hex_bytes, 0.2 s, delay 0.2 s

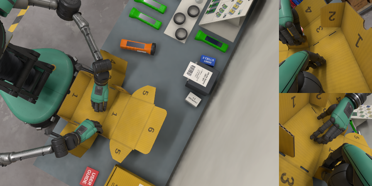R -205 1282 50, 29 95 -16, 50 -1 87, 0, tips 12 43 121, 20 54 124, 4 56 123, -13 57 122, -28 58 109. L -189 1324 209, 1 100 -1, 24 1 97, 92, tips 15 7 124, 21 -100 126, 4 -100 124, -13 -102 122, -28 -99 105. Base. Camera 1339, 0 99 17, 100 0 0

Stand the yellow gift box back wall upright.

800800800800800800FFF8008008007FE7F47F98008008008008008007FA7EF7FE800800800800800800093800800800800800800800800800800800800800800800800800800
